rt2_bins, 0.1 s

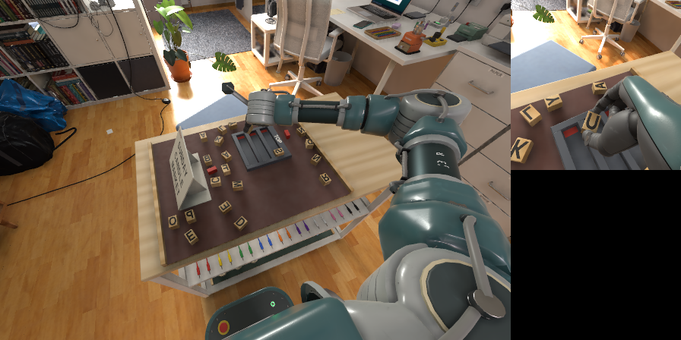R 621 -201 79, 30 28 -91, 68 -74 0, 14, tips 15 26 124, 15 66 125, 7 45 63, -10 42 56, -22 42 51. Base. Camera 121 -30 550, 54 -21 -81, -36 -93 0

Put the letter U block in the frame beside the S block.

0 116 115 127 128 129 98 255 128 128 128 128 128 128 128 128 128 128 128 128 128 128 128 128 128 128
